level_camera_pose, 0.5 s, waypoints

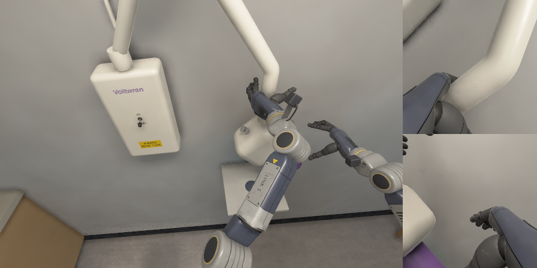R 336 573 488, -55 66 52, 18 -51 84, 96, tips 15 -12 123, 21 106 124, 4 106 125, -13 107 122, -28 104 102. L 188 374 553, 53 1 85, 85 0 -53, 96, tips 15 11 123, 21 -106 124, 4 -106 125, -13 -107 122, -28 -104 102. Camera 1890, -7 71 70, 100 10 0
R584643372445566552518449584096t500500500i500500500m500500500r500500500l500500500 L547593388553501585585500447096t500500500i500500500m500500500r500500500l500500500

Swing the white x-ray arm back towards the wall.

L549594395551500586586500449096
